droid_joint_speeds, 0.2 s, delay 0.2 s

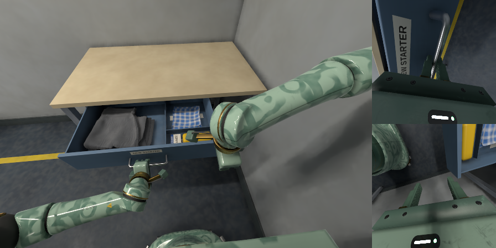R joints 109 33 -111 136 105 -97 45, 361 -135 870, 15 -10 -98, 99 -1 15, 65. L joints 38 37 -84 112 5 -89 27, 442 135 685, 77 0 -64, -64 0 -77, 12. Torso joints 254. Base. Head -6 52. Camera 176 -7 1282, 62 -6 -78, -10 -100 0

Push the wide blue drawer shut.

[0.00, 0.00, 0.00, 0.00, 0.00, 0.00, 0.00, 0.41, 0.00, 0.00, 0.00, 0.00, 0.00, 0.00, 0.00, 1.00, 0.000, 0.024, 0.000, 0.00, 0.00, 0.00]
